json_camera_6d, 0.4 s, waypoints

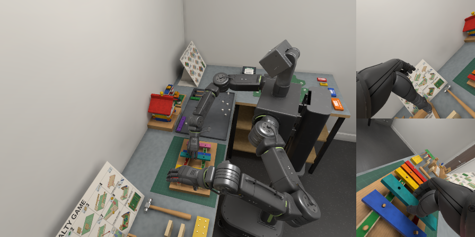R 100 213 1224, 4 77 64, -18 64 -75, 22, tips 14 23 105, 18 58 106, 2 57 107, -8 34 56, -17 33 50. L 19 223 758, -24 62 75, 86 50 -13, 81, tips 13 10 103, 18 -89 104, 3 -90 105, -11 -90 102, -24 -88 86. Base. Camera 1845, -7 -75 -66
{"right": {"position": [0.100, 0.213, 1.224], "rotation": [0.982, 0.090, -0.165, -0.185, 0.635, -0.750], "gripper": 0.022, "thumb": [0.014, 0.023, 0.105], "index": [0.018, 0.058, 0.106], "middle": [0.002, 0.057, 0.107], "ring": [-0.008, 0.034, 0.056], "little": [-0.017, 0.033, 0.050]}, "left": {"position": [0.019, 0.223, 0.758], "rotation": [0.457, -0.607, 0.650, 0.855, 0.501, -0.133], "gripper": 0.081, "thumb": [0.013, 0.010, 0.103], "index": [0.018, -0.089, 0.104], "middle": [0.003, -0.090, 0.105], "ring": [-0.011, -0.090, 0.102], "little": [-0.024, -0.088, 0.086]}, "base": [0.000, 0.000, 0.000]}

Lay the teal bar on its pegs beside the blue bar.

{"right": {"position": [0.101, 0.221, 1.231], "rotation": [0.983, 0.093, -0.158, -0.181, 0.631, -0.754], "gripper": 0.008, "thumb": [0.016, 0.047, 0.096], "index": [0.017, 0.041, 0.101], "middle": [0.003, 0.050, 0.105], "ring": [-0.008, 0.034, 0.055], "little": [-0.018, 0.033, 0.050]}, "left": {"position": [0.019, 0.223, 0.758], "rotation": [0.456, -0.607, 0.650, 0.855, 0.501, -0.133], "gripper": 0.081, "thumb": [0.013, 0.010, 0.103], "index": [0.018, -0.089, 0.104], "middle": [0.003, -0.090, 0.105], "ring": [-0.011, -0.090, 0.102], "little": [-0.024, -0.088, 0.086]}, "base": [0.000, 0.000, 0.000]}
